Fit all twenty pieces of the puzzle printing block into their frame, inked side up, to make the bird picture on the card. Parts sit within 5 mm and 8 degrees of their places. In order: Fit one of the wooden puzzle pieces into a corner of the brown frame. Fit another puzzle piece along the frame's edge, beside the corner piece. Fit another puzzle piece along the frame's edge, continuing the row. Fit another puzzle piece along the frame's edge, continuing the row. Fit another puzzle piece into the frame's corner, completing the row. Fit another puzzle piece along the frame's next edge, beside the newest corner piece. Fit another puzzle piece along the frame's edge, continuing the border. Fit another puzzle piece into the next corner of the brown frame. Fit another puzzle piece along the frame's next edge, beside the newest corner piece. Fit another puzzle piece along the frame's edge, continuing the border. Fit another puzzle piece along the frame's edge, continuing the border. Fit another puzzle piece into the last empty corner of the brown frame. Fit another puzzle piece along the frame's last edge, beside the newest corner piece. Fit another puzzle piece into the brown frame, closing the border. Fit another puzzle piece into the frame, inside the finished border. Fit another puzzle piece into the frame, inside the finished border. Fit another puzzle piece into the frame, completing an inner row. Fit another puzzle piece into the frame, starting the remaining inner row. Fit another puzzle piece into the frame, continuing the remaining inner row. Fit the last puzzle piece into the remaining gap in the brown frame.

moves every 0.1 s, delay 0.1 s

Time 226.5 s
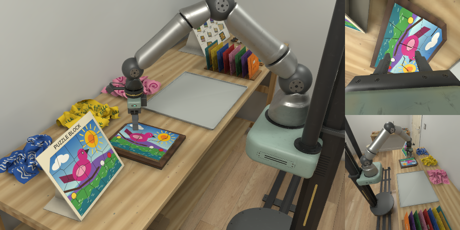C532 R469680530500600500493500600059e543572547

R507472495
R502483499
R500492501
hold
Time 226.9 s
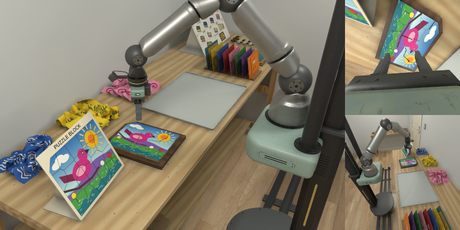C532 R471671529500600500492500600059e547568546

hold
hold
hold
hold
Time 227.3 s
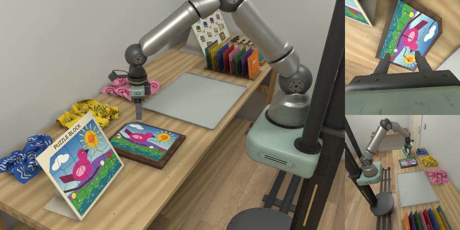C532 R471671529500600500493500600059e547568546

hold
hold
hold
hold
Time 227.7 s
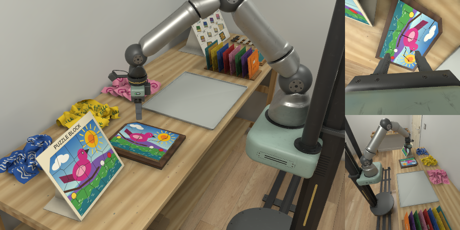C532 R471671529500600500493500600059e547568546

done
